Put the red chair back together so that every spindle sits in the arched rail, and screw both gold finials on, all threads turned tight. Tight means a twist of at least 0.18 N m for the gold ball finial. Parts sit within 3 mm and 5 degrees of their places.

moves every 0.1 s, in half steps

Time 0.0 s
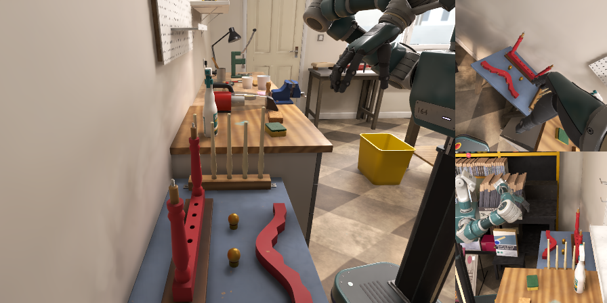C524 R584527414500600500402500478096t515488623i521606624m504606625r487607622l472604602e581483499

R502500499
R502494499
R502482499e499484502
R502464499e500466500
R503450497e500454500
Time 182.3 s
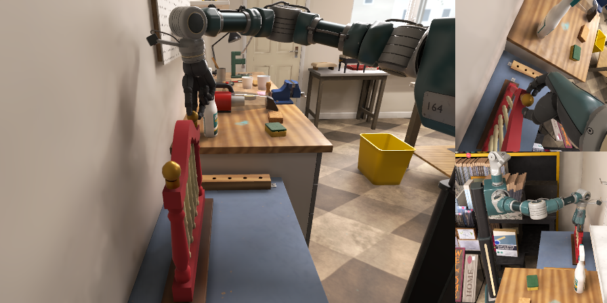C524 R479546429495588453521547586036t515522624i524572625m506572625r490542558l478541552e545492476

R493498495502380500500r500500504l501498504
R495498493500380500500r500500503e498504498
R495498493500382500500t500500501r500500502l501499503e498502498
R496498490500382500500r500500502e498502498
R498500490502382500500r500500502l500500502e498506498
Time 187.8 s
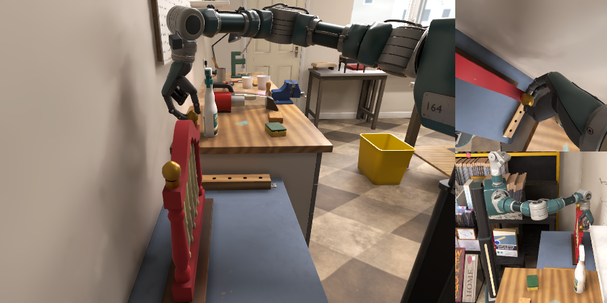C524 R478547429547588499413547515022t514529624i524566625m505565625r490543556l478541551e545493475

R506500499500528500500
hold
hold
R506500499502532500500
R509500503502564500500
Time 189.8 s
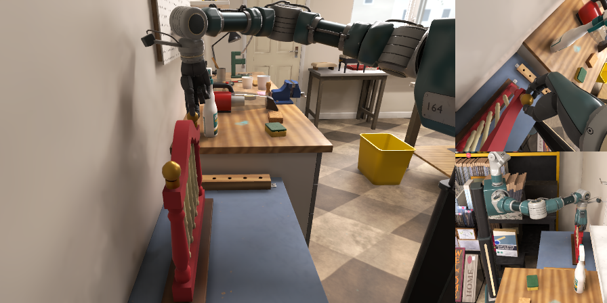C524 R479547429510588454492547588022t516529624i525567625m505565625r490543556l478541551e546491476

R512500496500564498500
R511500494500582500500
R511500494500578500500t506531487i496480493m501484492
R509500494500550500500e500496498
R506498497500520500500
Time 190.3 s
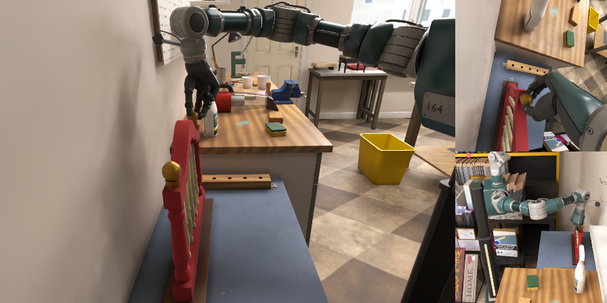C524 R480547429484588456541547578022t517529624i524567625m506564625r490543556l478541551e545491476

R502498498
hold
R502498498500502500500t503531487
R504498497500514500500
R503498495500526500500
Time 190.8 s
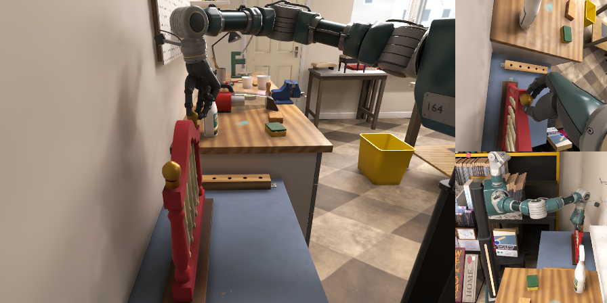C524 R480547429480588457547547575022t517529624i524567625m506565625r490543556l478541551e545491476

R503498495500522500500
hold
hold
Rt503524491i498484495m500488494
R502498498498498500500t501508498i499495499m500496498
R502500498498496500500t500499500i500501500m500501500
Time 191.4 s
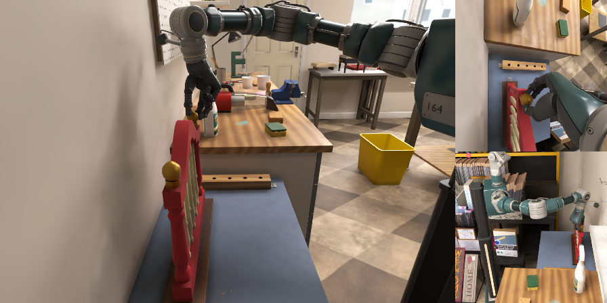C524 R480546429478588458552547571023t516529624i524568626m506565625r490543556l478541551e545491476

R502500498500494500500i499501500m500501500
R502500500502480500500t500498500i499501500m500502500
R500500500500460500500t500498500i500502500m500502500
R496500501500432500500t500493500i500505500m500506500r500499501l500499501
R492498501500408500500t499493500i500507499m500507500r500499502l501498503e498502498
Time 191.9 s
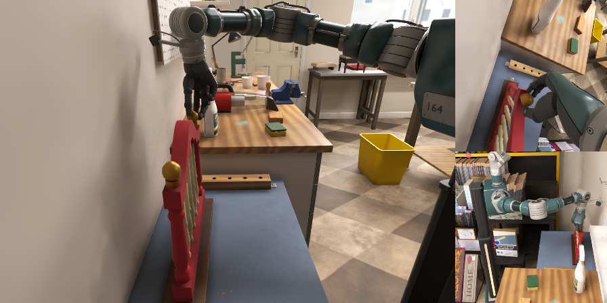C524 R479547429490588453530547583031t516524624i524572626m506569625r490542556l478541551e545492476

R492498499502396500500i500504500m501505500r500498506l501498505e497498496
R493498497502392500500t499498500i500500499r500499504e497498496
R495498495500392500500i500498500
R495498495500392500500i500498500r500498503l500501503
R497500492500392500500
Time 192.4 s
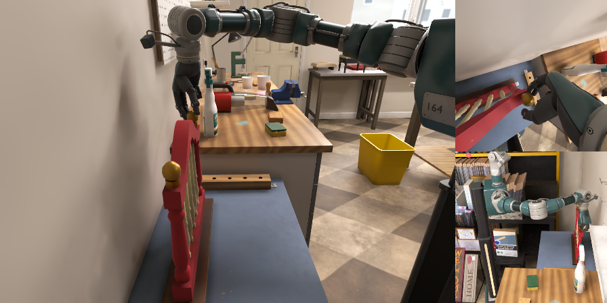C524 R478547429532588465451547573040t515519624i524574625m507574625r490540562l479539556e545492475

R498500490502392500500r500499503l500500502e497500496
R500498490502392500500l500500501
R500496488500392500500r500501501
R502498489500392500500r500501501l501500501
R505500491500400500500r500501501e496508499
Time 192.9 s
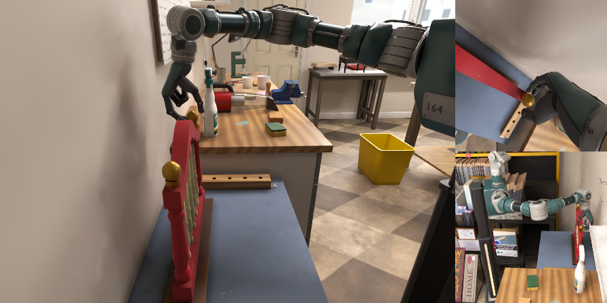C524 R478547428546588510412547494040t515519624i524574625m507574625r490540565l479540559e544494475

R505498493500436500500
R503498495500474500500
hold
hold
Rt500503500i500498500m500497500
R504498499500502500500t500505500i500495500m500495500
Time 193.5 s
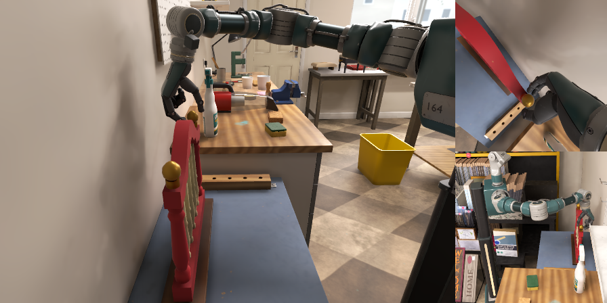C524 R478547428543588519415547477038t515520624i524573625m507573625r490540566l479540559e544494475

R504498499500504500500m500495500
R504498499500506500500t500504500i500495500m500495500
R504498499500508500500t500504500i500495500m500495500
R504498499500510500500t500504500i500501500m500500499
R504498499500520500500t500504500i500501500m500501499
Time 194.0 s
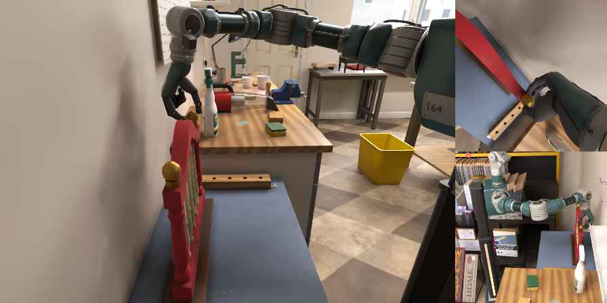C524 R478547428544588516414547481027t515526624i524569626m507568626r490540566l479540559e544494475

R504498501500532502500t500501500i500498500m500498500
R503500504500554502500t501511497i499490498m499490498r500500499l500500499
R503500506500570500500t502523492i498484496m499484495r500500497l500500497e500494498
R505500505500558500500t503531487i497482494m499481492
R505498503502534500500r500500497l501500498
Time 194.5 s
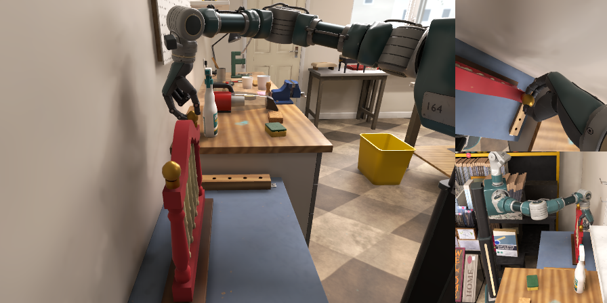C524 R478547428547588496414546520022t515529624i524566625m506567625r490540563l479540557e545493475

Rt503531487i497482494m499482492r500500497l501501498
Rl500500498
R504498499500500500500r500500497l500500498
hold
R506500501500506500500r500501497l500501498
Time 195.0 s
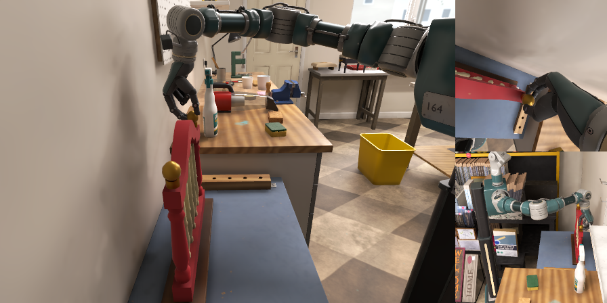C524 R478547428546588493415546525022t515530624i524566625m505567625r490540559l479540554e545493475

R507500503500532500500
R507498505500562500500
R507498505500580500500r500501499l500501498e500498498
R509498505500578500500
R509498503500550500500
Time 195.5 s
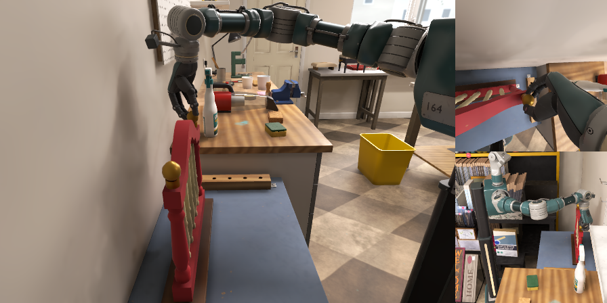C524 R478547429537588471438547563022t516530624i524567625m505567625r490541557l478542551e545492476

Rt502527489i498483494m501484493r499501499
R506498499502504498500t502530488i497482494m501482493
Rr499502499
Rt501530487i497482494
R506498499500504500500r500501500
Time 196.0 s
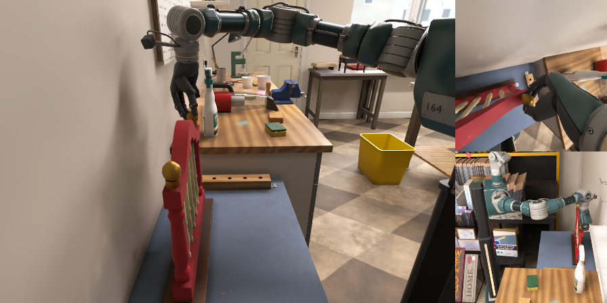C524 R478547429535588468445547569022t516530624i524566625m507567626r489543556l478542551e545492475

R506498499500532500500
R508498501498562500500e500496498
R510498500498578502500e500494498
R512498500500576502500e500496498
R508498499500550500500
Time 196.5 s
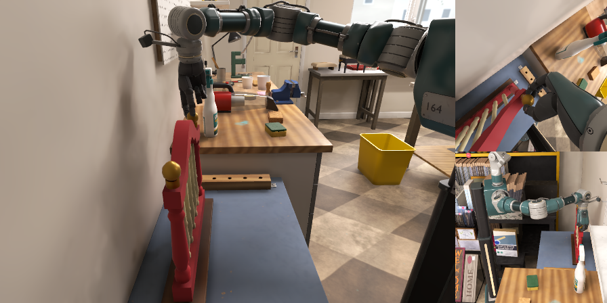C524 R478547429515588455483547587022t515529624i524566625m507567626r490543556l478542551e545491476

hold
R504498497500504500500
R504498497500500500500
hold
R506498497500504500500
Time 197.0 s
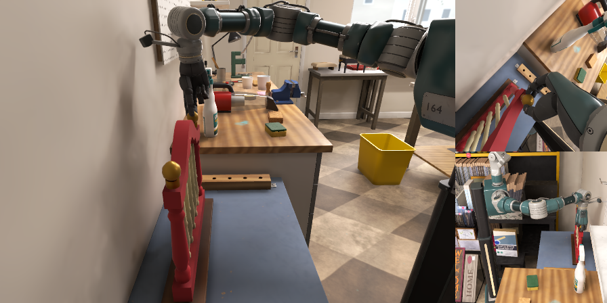C524 R478547429511588454492547588022t515529624i524566625m507567626r490543556l478542551e545491475

R508498497500532500500t503531487m498482492
R510498498498564500500
R512498498498580502500
R512498496500578502500e500498500
R510498496500550500500t502524492i498486496m500486495
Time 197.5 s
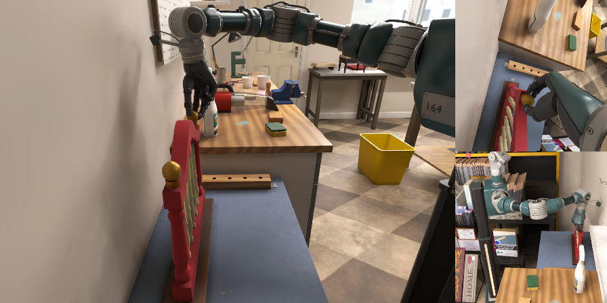C524 R479547429487588455535547581022t515530624i524566625m506567625r490543556l478542551e545492476

Rt502523492
hold
R504498497500500500500t502527490i497485495m499485494
Rt502530488i497484494m499483493
Rt503532487i497483494
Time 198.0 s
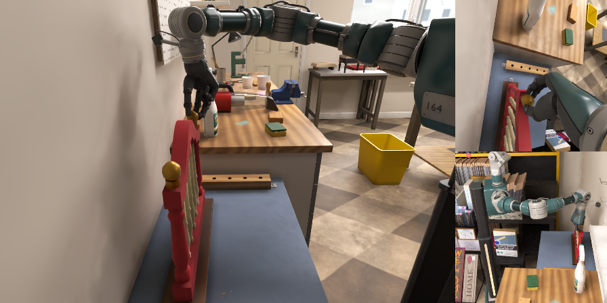C524 R479547429483588456542547578022t516529624i525566625m506566625r490543556l478542551e545491476

R504498497500502500500
R504498497500514500500
R504498497500526500500
R504498497500522500500t502529489i497485495m500484494
Rt502522492i497488496m500487495
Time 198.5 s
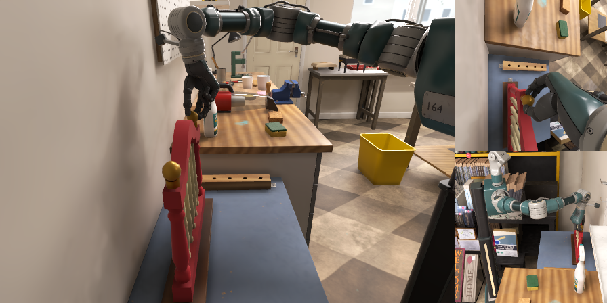C524 R479547429478588459553546571022t515529624i525565625m506567626r490543556l478542551e545491475

hold
hold
Rt501512497i499494499m500493498
R504498497500498502500t500501500i501500500m500499500
R502498498498496502500t500499500i500501500m500501500
R502500498498492500500t500499500i500501500m500501500
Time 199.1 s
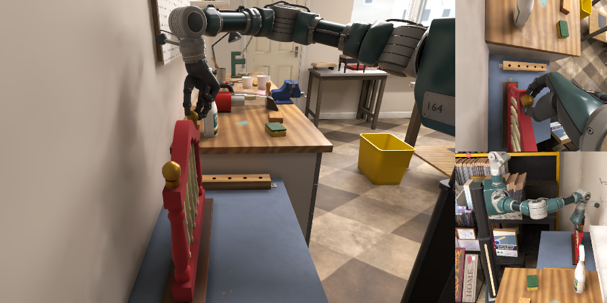C524 R479547429478588458552547572025t515527624i525567626m506568626r490543556l478542551e545491476

R502500498500480500500t500498500i500501500m500502500
R500500498502462500500t500497500i500502500m500502500
R498498498500432500500t500492500i499507499m500507499r500498503l500499503e500498498
R496498499500408500500t500494500i499508499m500505499r500499503
R496498499500396500500i499504500m500502500r500498506l501498506
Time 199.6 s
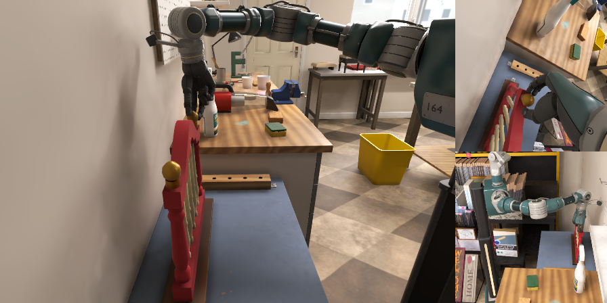C524 R478547429499588452515547587039t515520624i524574625m506574625r490542558l478541553e545491475

R497498496502392500500i500500501r500500504l500499503
R495498495502392500500i500498500m500499500r500500502l500500503e498502498
R495498493500392500500r500500502l500500502
R496498490500392500500e498502498
R498500490500392500500r500500502e498504498
